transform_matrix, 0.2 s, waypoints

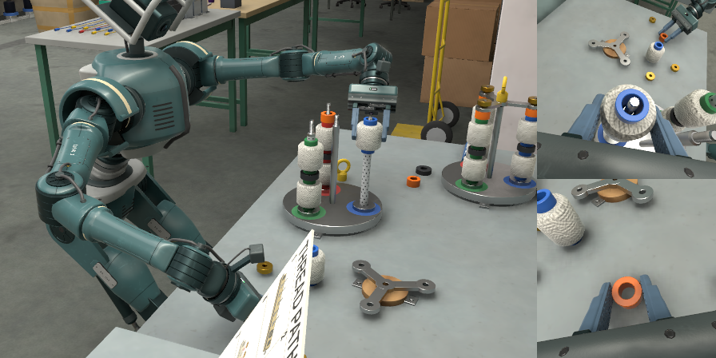R 570 -458 18, 51 54 -67, 73 -68 0, 36. L 632 -7 217, 13 -73 -67, -98 -17 0, 56. Base. Camera 879 -1309 698, -32 85 -41, 93 36 0
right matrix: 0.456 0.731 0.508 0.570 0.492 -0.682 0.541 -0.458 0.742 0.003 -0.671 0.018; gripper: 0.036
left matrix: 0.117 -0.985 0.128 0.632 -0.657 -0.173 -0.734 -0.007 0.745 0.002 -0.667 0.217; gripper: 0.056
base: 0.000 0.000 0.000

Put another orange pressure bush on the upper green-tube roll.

right matrix: 0.455 0.736 0.500 0.570 0.491 -0.676 0.549 -0.458 0.743 -0.004 -0.670 0.019; gripper: 0.000
left matrix: 0.113 -0.985 0.131 0.632 -0.664 -0.173 -0.727 -0.007 0.739 -0.005 -0.674 0.170; gripper: 0.046
